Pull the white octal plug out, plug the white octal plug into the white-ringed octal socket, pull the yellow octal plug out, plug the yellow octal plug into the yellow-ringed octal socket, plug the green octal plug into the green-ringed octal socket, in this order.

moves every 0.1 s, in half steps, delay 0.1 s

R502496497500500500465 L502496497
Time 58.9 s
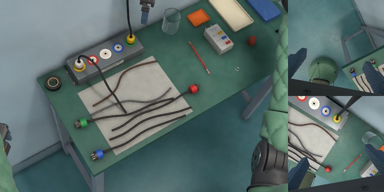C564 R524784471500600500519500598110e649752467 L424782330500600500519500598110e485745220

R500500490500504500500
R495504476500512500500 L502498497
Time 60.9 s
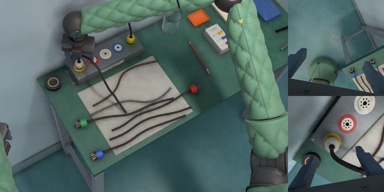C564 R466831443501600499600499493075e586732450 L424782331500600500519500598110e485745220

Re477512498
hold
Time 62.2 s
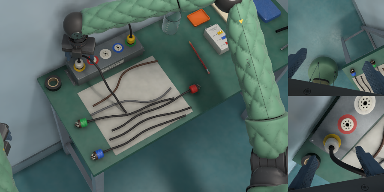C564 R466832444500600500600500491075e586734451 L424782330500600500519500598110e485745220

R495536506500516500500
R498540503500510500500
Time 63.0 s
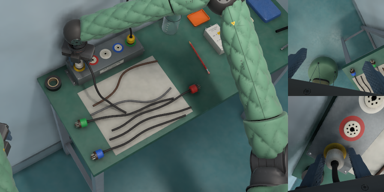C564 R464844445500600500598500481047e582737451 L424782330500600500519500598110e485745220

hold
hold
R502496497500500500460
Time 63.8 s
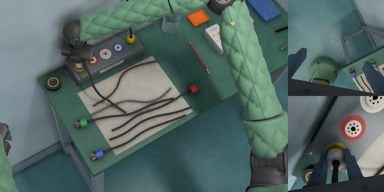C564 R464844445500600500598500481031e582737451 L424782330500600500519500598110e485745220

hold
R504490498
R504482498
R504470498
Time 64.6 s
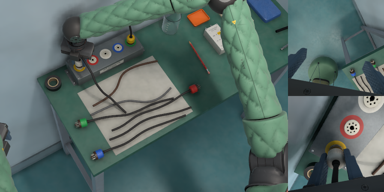C564 R464838445500600500598500480031e584735451 L423782331500600500519500598110e485745219

R500462500
R497480500 L496504502
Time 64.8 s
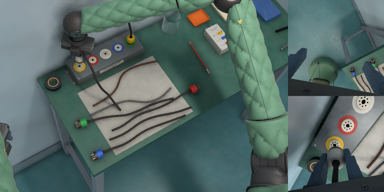C564 R465831445499600500598501481031e586733450 L425781330500600500519500598110e485745219

R498490499
hold
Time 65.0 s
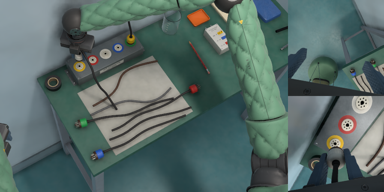C564 R464829445500600500598500481031e586732450 L424782330500600500519500598110e485745220

L505494494
L505494494
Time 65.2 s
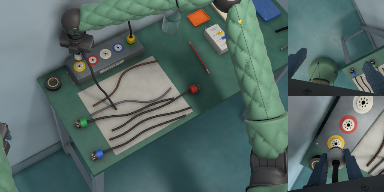C564 R464829445500600500598500481031e586732450 L423782331500600500519500598110e485745220

hold
hold
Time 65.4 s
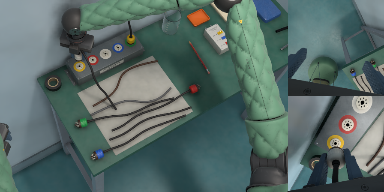C564 R464829445500600500598500481031e586732450 L424781330500600500519500598110e485745220

R501496496
hold
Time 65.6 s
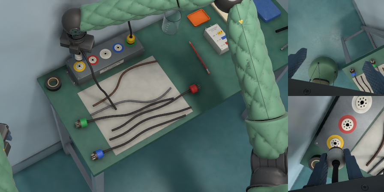C564 R464829445500600500598500481031e586732450 L424782330500600500519500598110e485745220

R502494497
hold
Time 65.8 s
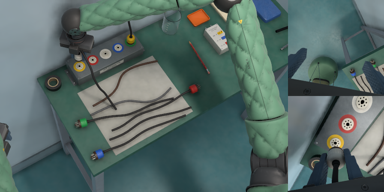C564 R464829445500600500598500481031e586732449 L424782330500600500519500598110e485745220

hold
R507496500500490500500
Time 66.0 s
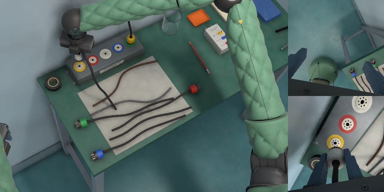C564 R464829445500600500598500481031e586732450 L424782330500600500519500598110e485745220

R515498504500478500500
R527498510500460500500
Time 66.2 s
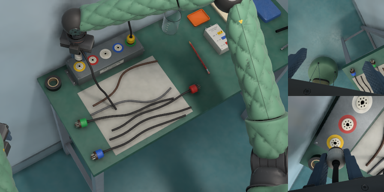C564 R465829445500600500599500483031e586732450 L424782330500600500519500598110e485745220

R538498516500442500500
R547500520500426500500
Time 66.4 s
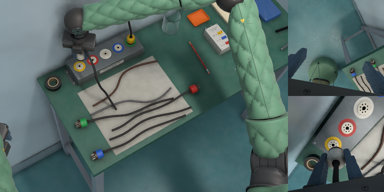C564 R467829446500600500600500497031e589734452 L424782330500600500519500598110e485745220

R549500524500416500500
R550504527501414498500
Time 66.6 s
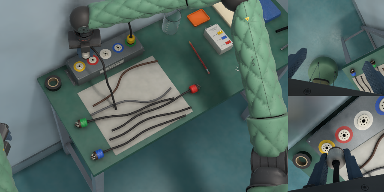C564 R472830449500600500597500524031e595738456 L424782330500600500519500598110e485745220

R549506528501412498500
R547512530500412500500
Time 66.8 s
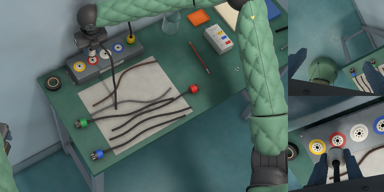C564 R477830452500600500585500553031e601742460 L424781330500600500519500598110e485745220

R543514532500414500500
R536518529500426500500
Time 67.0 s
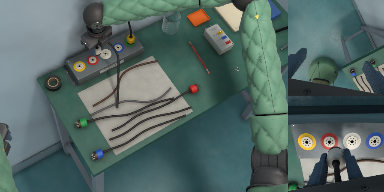C564 R482832455500600500563500577031e606748464 L424782330500600500519500598110e485745220

R529520521500440500500
R520520513501460498500
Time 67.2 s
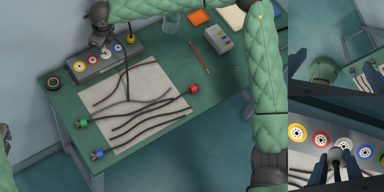C564 R485834459500600500539501592031e611752467 L424782330500600500519500598110e485745220

R512520507501478498500
R506516502500490500500
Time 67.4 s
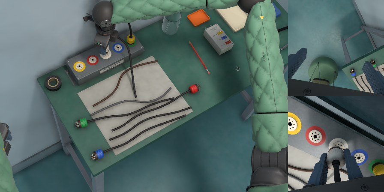C564 R487836460500600500526501597031e613755468 L424782330500600500519500598110e485745220

R503512500
R501510498
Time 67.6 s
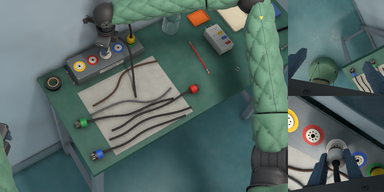C564 R488839461500600500520500598031e613756469 L424782330500600500519500598110e485745220

R502508497
R502506497
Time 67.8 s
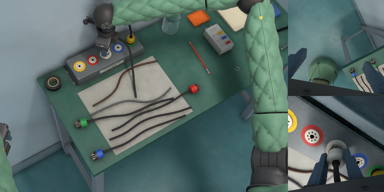C564 R488841461500600500519500598031e613757469 L424782330500600500519500598110e485745220

R502506497500500500500
hold
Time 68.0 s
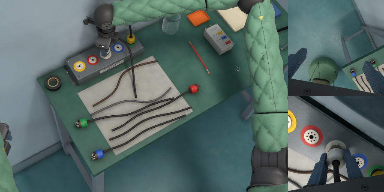C564 R488841461500600500519500598031e613757469 L424781330500600500519500598110e485745220

hold
hold
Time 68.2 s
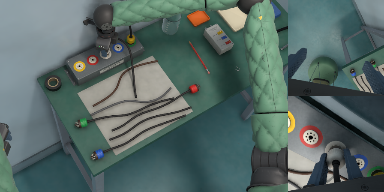C564 R488842461500600500519500598031e612757469 L424782330500600500519500598110e485745220

R504504495
R504510495
R504514495
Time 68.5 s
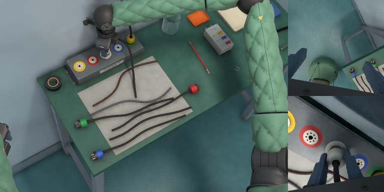C564 R488842461500600501519499598031e612757469 L424782330500600500519500598110e485745220

R504518495
R502522497
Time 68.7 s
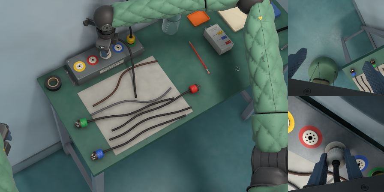C564 R488843461500600501519499598031e612757469 L424781330500600500519500598110e485745220

R502524497
R502524497
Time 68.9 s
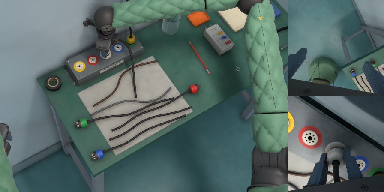C564 R488843461499600501519499598031e612757469 L424781330500600500519500598110e485745220

hold
hold
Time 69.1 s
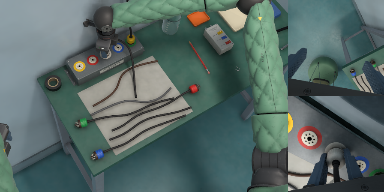C564 R488844461500600501519499598031e611757469 L424782330500600500519500598110e485745220

hold
R504504495
R504494495500500500500
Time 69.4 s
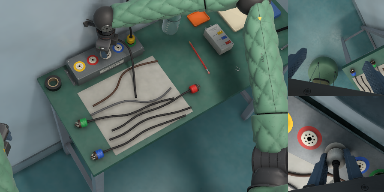C564 R488844461500600500519500598031e611757469 L424782330500600500519500598110e485745220

R504492495
R504490495
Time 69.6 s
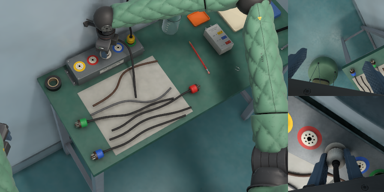C564 R488844461500600500519500598031e612757469 L423782330500600500519500598110e485746220

hold
hold
